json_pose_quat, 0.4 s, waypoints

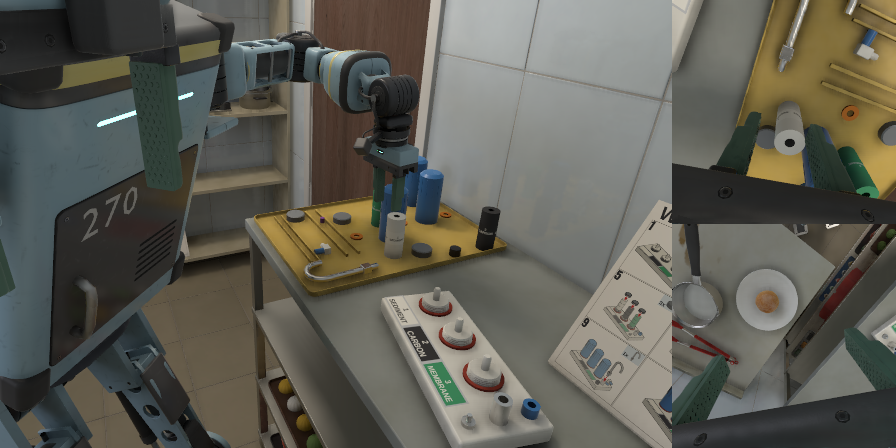R 320 -290 431, 0 0 -100, 0 100 0, 110. L 350 418 153, 3 3 -100, -78 63 0, 44. Base. Camera 500 -466 536, -25 86 -44, 95 30 4
{"right": {"position": [0.320, -0.290, 0.431], "rotation": [0.000, 0.000, -1.000, -0.001], "gripper": 0.110}, "left": {"position": [0.350, 0.418, 0.153], "rotation": [0.018, -0.430, 0.903, 0.007], "gripper": 0.044}, "base": [0.000, 0.000, 0.000]}

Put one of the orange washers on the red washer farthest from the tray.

{"left": {"position": [0.293, 0.489, 0.122], "rotation": [0.052, -0.327, 0.943, 0.018]}}
